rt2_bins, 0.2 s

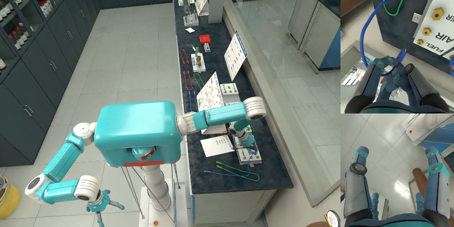R 401 -120 1290, 0 0 -100, 0 100 0, 126, tips 0 -73 123, 72 0 123, 0 72 123, -72 0 123. L -2 680 1001, 37 60 -71, -38 -60 -70, 0, tips 0 -17 96, 10 0 123, 0 17 69, -6 0 122. Base. Camera 731 227 2226, -67 -5 -74, 3 100 -8

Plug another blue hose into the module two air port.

0 128 128 128 128 128 128 0 128 128 128 128 128 128 128 128 128 128 128 128 113 126 108 127 125 131 255 128 128 128 128 128 128 128 128 128 128 128 128 128 128 128
